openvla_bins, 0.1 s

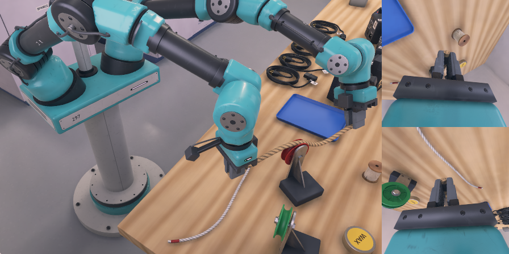R 105 101 722, 8 72 69, -44 -60 67, 10. L 464 -13 855, 19 93 31, 44 20 -87, 10. Camera 1491, -1 -74 -67

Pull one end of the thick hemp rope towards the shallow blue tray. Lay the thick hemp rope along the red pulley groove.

130 136 135 132 131 121 0 126 135 135 131 119 127 0
